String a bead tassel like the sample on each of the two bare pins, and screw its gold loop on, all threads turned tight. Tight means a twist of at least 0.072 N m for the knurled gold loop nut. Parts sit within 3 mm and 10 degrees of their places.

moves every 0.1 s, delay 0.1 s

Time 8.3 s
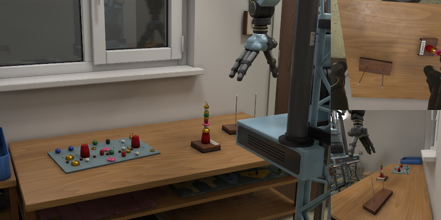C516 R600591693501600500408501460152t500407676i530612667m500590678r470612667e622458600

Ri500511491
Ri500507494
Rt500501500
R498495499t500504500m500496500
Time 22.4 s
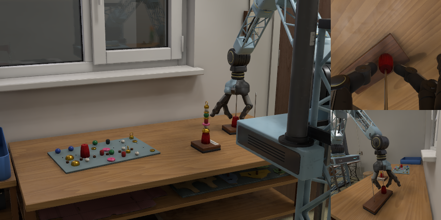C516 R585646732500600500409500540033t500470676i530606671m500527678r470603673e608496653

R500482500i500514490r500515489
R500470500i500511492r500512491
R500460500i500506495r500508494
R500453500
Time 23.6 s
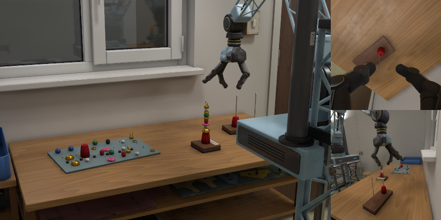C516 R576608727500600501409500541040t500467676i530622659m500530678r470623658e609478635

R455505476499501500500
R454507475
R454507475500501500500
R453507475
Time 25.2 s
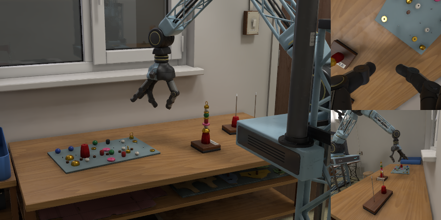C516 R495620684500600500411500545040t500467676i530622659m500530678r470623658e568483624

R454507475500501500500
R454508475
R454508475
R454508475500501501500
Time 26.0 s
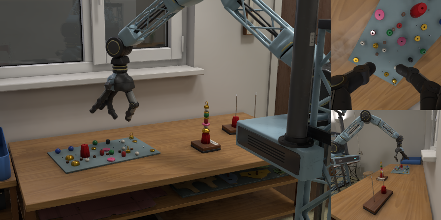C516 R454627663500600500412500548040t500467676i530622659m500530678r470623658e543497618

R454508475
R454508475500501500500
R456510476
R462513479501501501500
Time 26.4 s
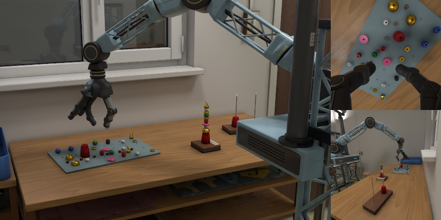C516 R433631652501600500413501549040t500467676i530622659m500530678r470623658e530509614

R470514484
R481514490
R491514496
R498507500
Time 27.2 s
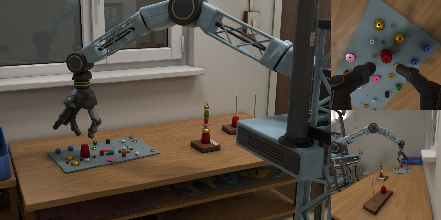C516 R421638645500600501413500550040t500467676i530622659m500530678r470623658e520521610

R499516500
R499523500
R499525500
R500521500
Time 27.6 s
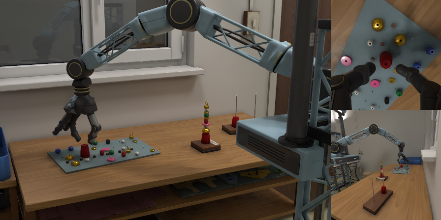C516 R421646646500600500413500550040t500467676i530622659m500530678r470623658e518524610

R500514500
R501506500
R500502500
hold
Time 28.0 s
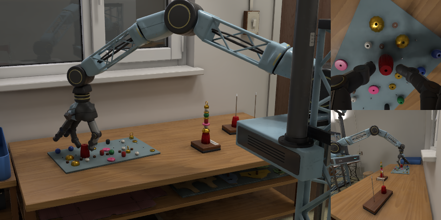C516 R421651646500600501413500550040t500467676i530622659m500530678r470623658e517528611

hold
Rt500502500i500502498m500499500
Rt500505500m500495500
Rt500505500
Rt500505500i500503497m500495500
Rt500505500m500495500
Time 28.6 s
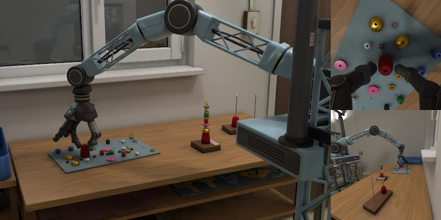C516 R421651646500600501413500550033t500471676i530621660m500527678r470623658e517528611

Rt500505500m500495500
Rt500505500m500495500
Rt500503499i500503497m500495498r500501499
Rt500506497i500499500m500490496r500497502
Rt500509496i500496504m500485494r500493506
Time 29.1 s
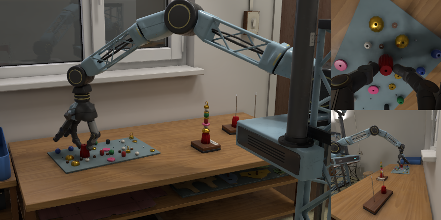C516 R421651646500600501413499550026t500475676i530621661m500524679r470623658e517528611

Ri500494505r500491507
Rt500510497i500494504r500493505
Ri500494504r500494504
Ri500494504r500493504
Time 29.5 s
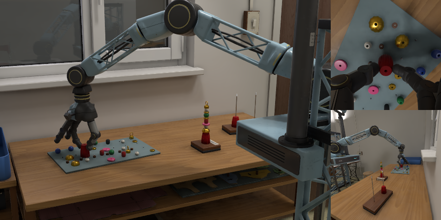C516 R421651646500600501413500550024t500475675i530614666m500523678r470613667e517528611

Rt500509497i500493505r500492505
R501498500i500493504r500492505
R501494500i500496502r500493504
R500488500
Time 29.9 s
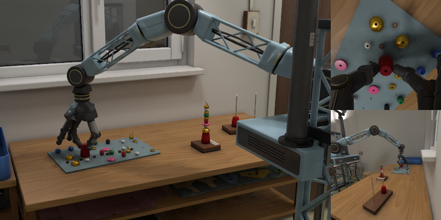C516 R421651646500600501413500550024t500475675i530604672m500523678r470603673e517528611

R500480500i500497501
R503473501i500495502r500497501
R512472506
R522475512i500495502r500497501
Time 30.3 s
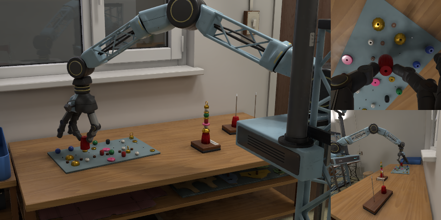C516 R422641646500600501413499550024t500475675i530600674m500523678r470599675e519523610

R533479518i500495502r500497501
R542481522
R546485524
R547488524
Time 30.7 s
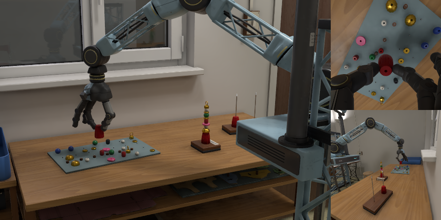C516 R437633654499600501413499550024t500475675i530595676m500523678r470595676e529510613

R547490524
R547489524
R547489525
R547490525
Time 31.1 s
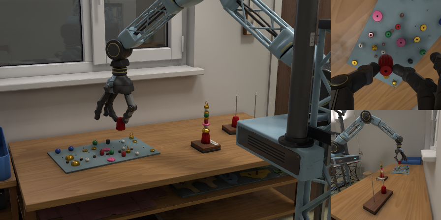C516 R458628664499600501413499550024t500475675i530595676m500523678r470595676e542498617

R546490525
R546489524
R547489524
R547490525
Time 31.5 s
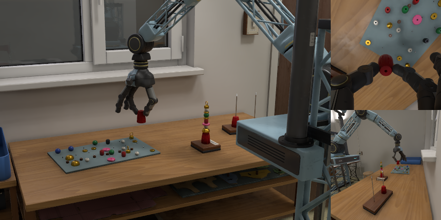C516 R479624675499600501413499550024t500475675i530595676m500523678r470595676e555489621

R547490525
R547490524
R547490524
R547489525
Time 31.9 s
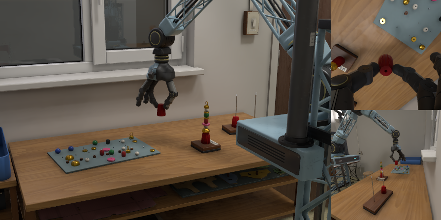C516 R499619685499600500413499550024t500475675i530595676m500523678r470595676e568483623

R547490524
R547489524
R547490524
R546490525500501500500
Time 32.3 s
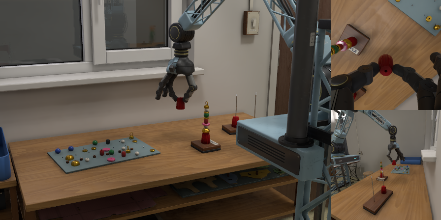C516 R520615696500600500413499550024t500475675i530595676m500523678r470595676e580478625

R546490524
R547490524
R547490525500500499500
R547490525
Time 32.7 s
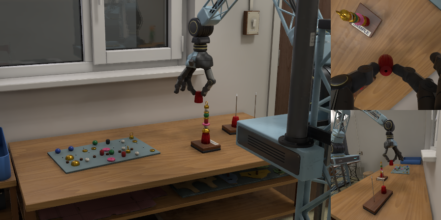C516 R541610706499600500414499550024t500475675i530595676m500523678r470595676e591475626

R547490524
R547490524
R547490525
R546490524
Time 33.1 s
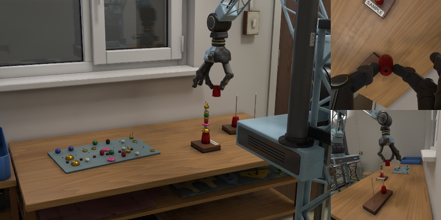C516 R562606717500600500414500550024t500475675i530595676m500523678r470595676e600475628

R546490524
R547490524
R547490524
R547490525
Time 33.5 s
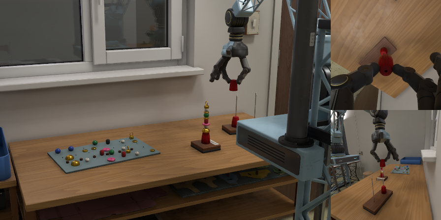C516 R582601727500600500414500550024t500475675i530595676m500523678r470595676e609475631

R547491524
R546492523
R541494521
R534499518
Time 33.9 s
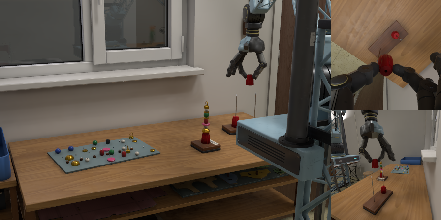C516 R603598738500600500414500551024t500475675i530595676m500523678r470595676e617478635

R523504512
R513507507
R505505503
hold
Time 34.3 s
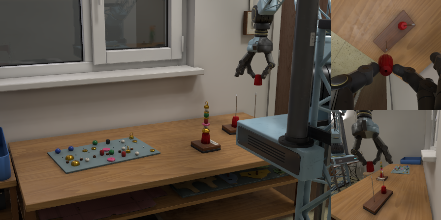C516 R612599742500600500414500551024t500475675i530595676m500523678r470595676e621481639

hold
hold
R500500500
R499501498
R497503496
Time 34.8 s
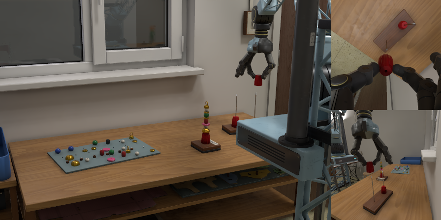C516 R612600742500600500414500551024t500475675i530595676m500523678r470595676e621481639

R495506493
R494509492
R495511492
R496512494
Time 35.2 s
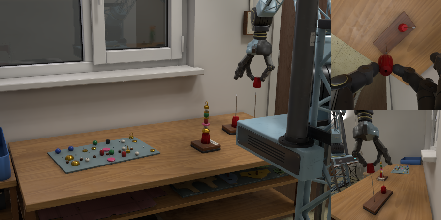C516 R610602740500600500414500551024t500475675i530595676m500523678r470595676e621480638

R498511497
R499509499
R500506500
R500504501
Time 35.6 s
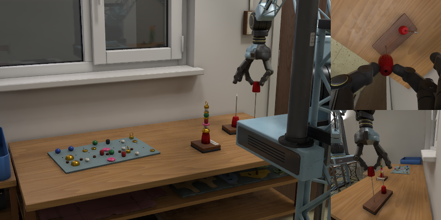C516 R609607738500600500414500551024t500475675i530595676m500523678r470595676e620481639

R500504501
R500505500
hold
R500501500
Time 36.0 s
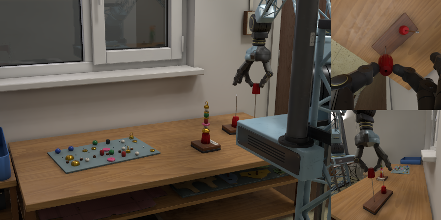C516 R609609738500600500414500551024t500475675i530595676m500523678r470595676e620482640

hold
hold
R500508500
R500518500
R500530500
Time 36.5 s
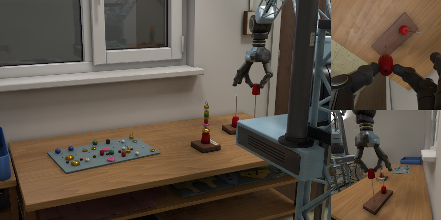C516 R609610738500600500414500551024t500475675i530595676m500523678r470595676e620482640

R500538500
R500546499
R500550499
R500546500
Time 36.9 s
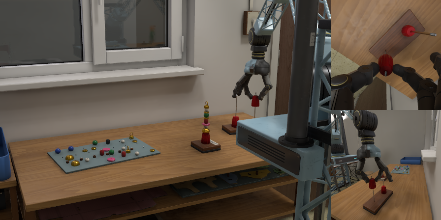C516 R609627738500600500414500551024t500475675i530595676m500523678r470595676e620489647

R500538500t500507498m500489496
R500527499t500502499m500496499
R500518500t500499500m500501500
R501509500
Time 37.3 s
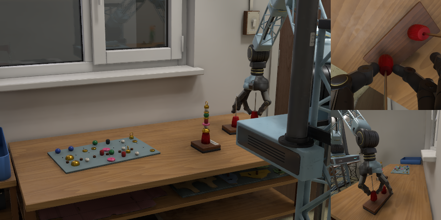C516 R609644739500600500414500550025t500475675i530595676m500523678r470595676e619497654

Rt500499500m500501500
R500499499t500499500
Rt500497500m500502500
R500500500t500496500m500504500
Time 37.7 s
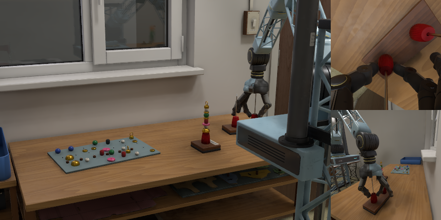C516 R609646738500600500414500550028t500473676i530595676m500525678r470595676e619498655

Ri500504498m500503500r500504498
R500498500i500515492m500502500r500515492
R500491500i500517491m500501500r500517491
R500482500t500499500i500520487r500516490
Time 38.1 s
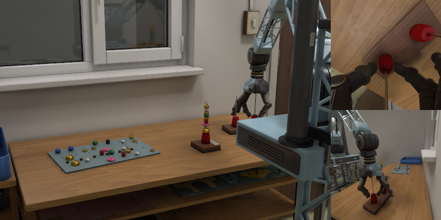C516 R609646738500600500414500550035t500470676i530599674m500528678r470600674e620498655

R500470500i500516489r500515489
R500461500i500512491r500512490
R500452500r500509493
R500449499i500503497
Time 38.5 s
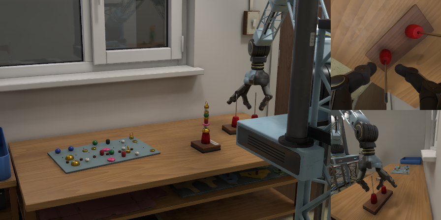C516 R609634739500600500414500550036t500469676i530622660m500529678r470620661e620492650

R500450500
R500454500
R500463500
R500473500
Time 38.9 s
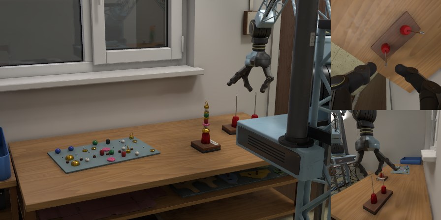C516 R609612738500600501414500550036t500469676i530624657m500529678r470624657e620483641

R499486501
hold
R500500500
hold
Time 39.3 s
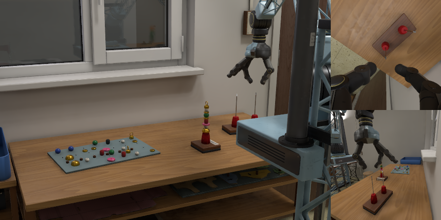C516 R609605738500600500414500551036t500469676i530624657m500529678r470624657e620480638

Rt500499500m500501500
Rt500491504m500509503
Rt500471506m500529505
Rt500452504m500546503
Rt500448497m500546498
